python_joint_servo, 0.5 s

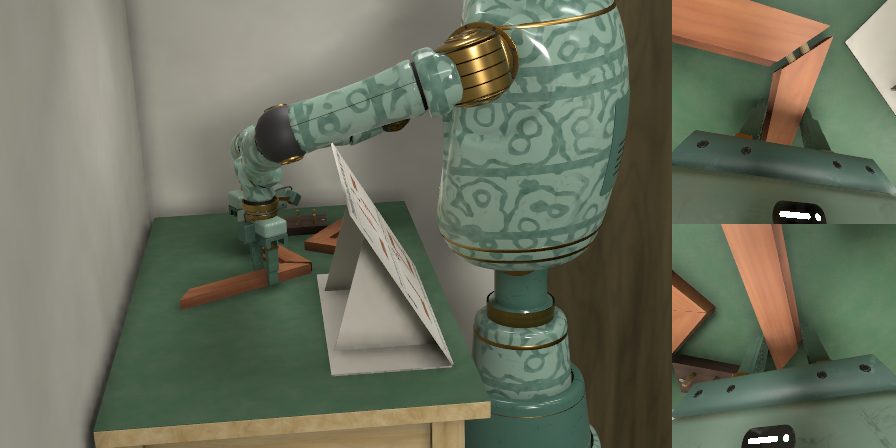R joints 56 -3 -50 42 67 -102 105, 545 -58 15, 0 0 -100, 63 78 0, 44. L joints 77 17 -108 75 100 -75 136, 475 90 14, 1 -1 -100, -78 62 -1, 44. Torso joints 429. Base. Camera -267 1816 765, 31 -89 -33, -95 -31 -5
right.servo_j([0.974, -0.059, -0.870, 0.730, 1.176, -1.783, 1.825])
right.gripper.move(0.044)
left.servo_j([1.339, 0.303, -1.884, 1.317, 1.745, -1.311, 2.370])
left.gripper.move(0.044)
torso.move(0.429)
base.move(0.000, 0.000, 0.000)

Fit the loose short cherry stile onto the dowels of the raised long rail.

right.servo_j([0.984, -0.089, -0.875, 0.690, 1.164, -1.764, 1.819])
right.gripper.move(0.035)
left.servo_j([1.337, 0.300, -1.885, 1.311, 1.747, -1.312, 2.367])
left.gripper.move(0.034)
